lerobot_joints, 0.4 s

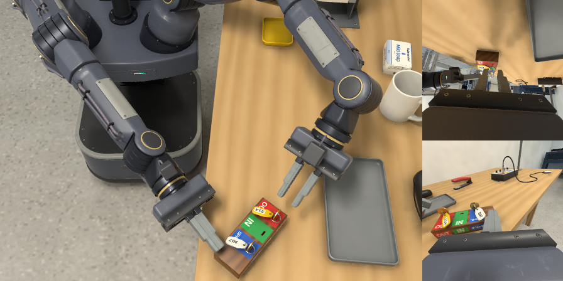R joints -30 85 4 29 42 1 116, 770 265 45, 77 60 -21, 61 -79 0, 0. L joints 31 47 15 40 16 68 -74, 688 407 70, 56 -50 -67, 67 75 0, 21. Torso joints 278. Camera 1036 247 784, -55 2 -83, 2 100 0
{"right_j1.pos": -29.8, "right_j2.pos": 84.5, "right_j3.pos": 4.0, "right_j4.pos": 28.5, "right_j5.pos": 41.9, "right_j6.pos": 0.9, "right_j7.pos": 116.3, "right_grip.pos": 0, "left_j1.pos": 31.3, "left_j2.pos": 47.2, "left_j3.pos": 15.2, "left_j4.pos": 39.9, "left_j5.pos": 16.1, "left_j6.pos": 67.9, "left_j7.pos": -74.5, "left_grip.pos": 19, "t1.pos": 278.0}

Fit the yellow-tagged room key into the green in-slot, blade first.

{"right_j1.pos": -30.8, "right_j2.pos": 86.7, "right_j3.pos": -0.2, "right_j4.pos": 25.1, "right_j5.pos": 43.7, "right_j6.pos": 2.4, "right_j7.pos": 118.6, "right_grip.pos": 0, "left_j1.pos": 30.7, "left_j2.pos": 48.1, "left_j3.pos": 14.9, "left_j4.pos": 39.0, "left_j5.pos": 15.8, "left_j6.pos": 68.1, "left_j7.pos": -73.9, "left_grip.pos": 19, "t1.pos": 278.0}
